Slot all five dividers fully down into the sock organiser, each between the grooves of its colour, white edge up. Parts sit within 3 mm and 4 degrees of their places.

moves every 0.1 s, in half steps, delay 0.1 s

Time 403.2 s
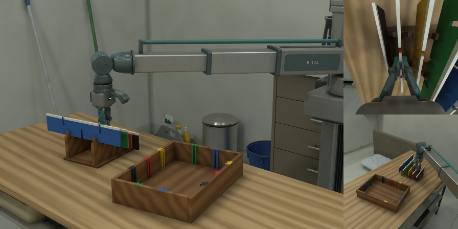C518 R441642660500600500445500416004e466587666

R502464499
R505432493
R513410484
R530400462
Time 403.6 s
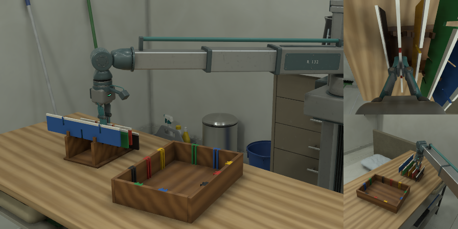C518 R442638660500600500445500416004e466583665

R551402439
R573416413
R587434396
R597452382
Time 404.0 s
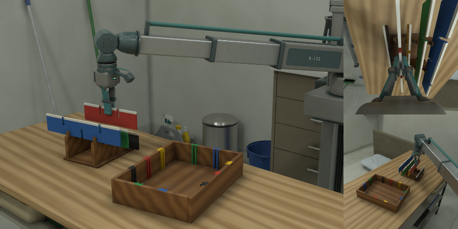C518 R448622651500600500445500416004e472569658

R602468378499498498500
R604476374
R605480373497496497500
R607482372
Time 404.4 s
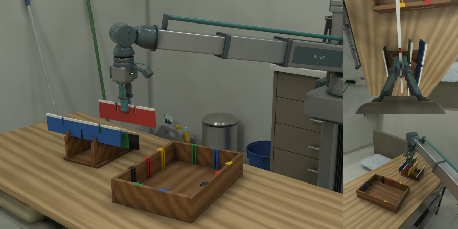C518 R465615632500600500446500416004e488563641

R607484372497496497500
R605488373497496497500
R605492373
R602506376499498496500
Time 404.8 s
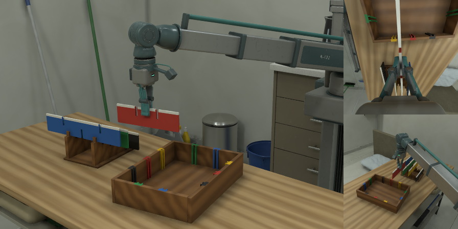C518 R482612610501600499448500415004e503560623

R599520381499498496500
R583544399
R567562421497498497500
R541572450
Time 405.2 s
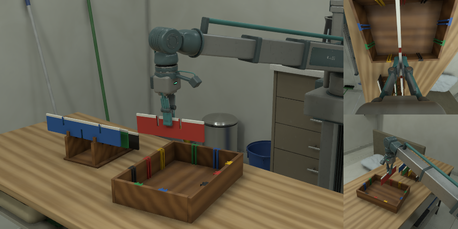C518 R498615591503600499449500414004e517563606

R522568474
R509552489
R503536497
R502518499
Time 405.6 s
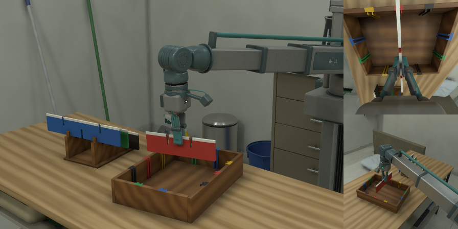C518 R504626584504600498449500414004e521573601

R500508500
hold
hold
hold
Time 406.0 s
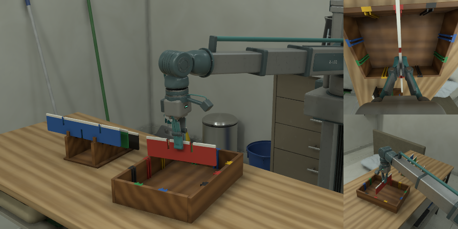C518 R504628584504600498449500414004e521575600

R500510500500498500500
R500518500
R498522501
R497518503
R497514503
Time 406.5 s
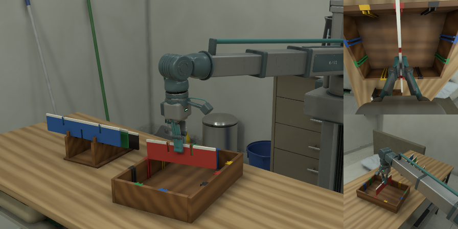C518 R504631584504600498450500413004e521577600

R498512501501500502500
R502516499501500504500
R503522497502500506500
R503532497502500506500
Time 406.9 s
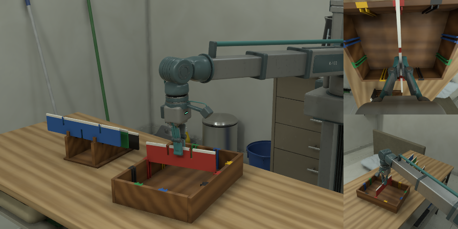C518 R504633584502600498450500413004e521579600

R503540497504500505500
R502546499
R502548499
R500546500
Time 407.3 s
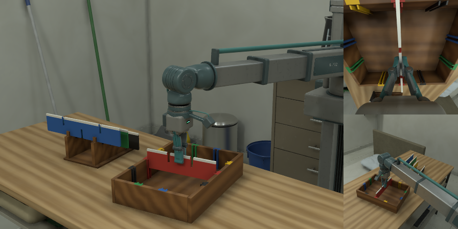C518 R504640584500600500450500413004e523584599

R500544500
R500540500
R500530500
R500518500
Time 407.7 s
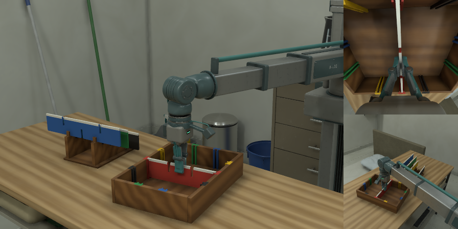C518 R504647584500600500450500413004e524591599

hold
R500508500
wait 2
R500506500500500500512
hold
R500504500
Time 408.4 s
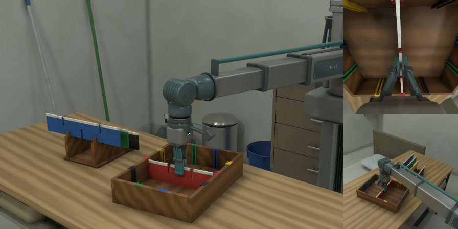C518 R504648584500600500450500413004e524592599

R500498500
R501482502
R500466500
R497442503
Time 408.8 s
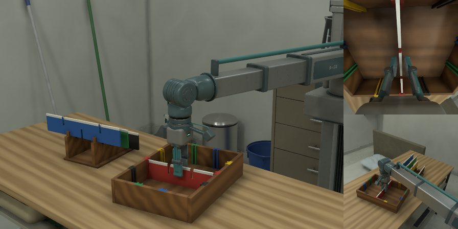C518 R504648584500600500450500413018e524592599

R490422506
R465410524
R438412541
R408420561500502500500
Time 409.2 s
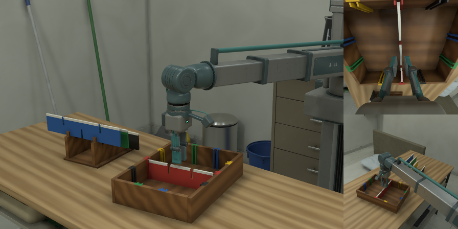C518 R503637585500600500450500413018e522582600

R387430574
R373442582
R369452586500502500500
R367458588
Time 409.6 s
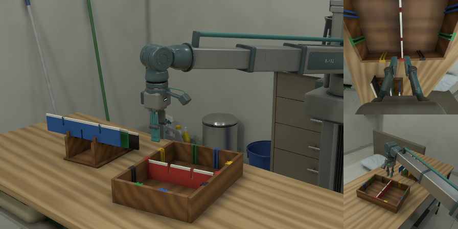C518 R486624596500600500449500414018e507571610

R366460589500504500500
R366460589
R364460590
R366460589501502502500
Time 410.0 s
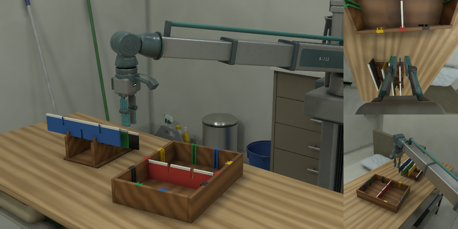C518 R464618611500600499448500415018e486565622

R366462589
R366464589501504502500
R366468589
R375476584
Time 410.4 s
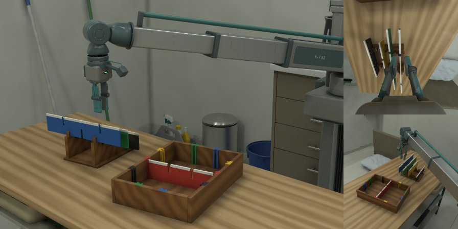C518 R442611625500600500447500415018e465559634

R390488574
R416506555
R441520539
R468526521
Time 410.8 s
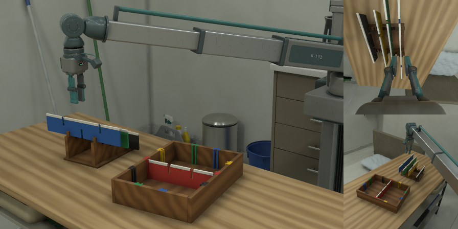C518 R422608638500600500446500416018e446556645

R488524510
R497514503
R500508500500500500500
hold
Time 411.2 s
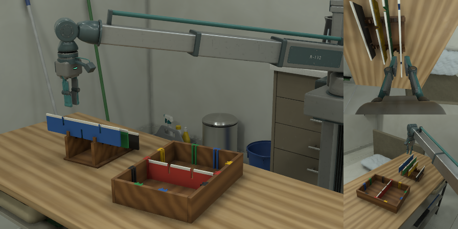C518 R419612641500600500446500416018e442559648

hold
hold
R500514500
R500528500
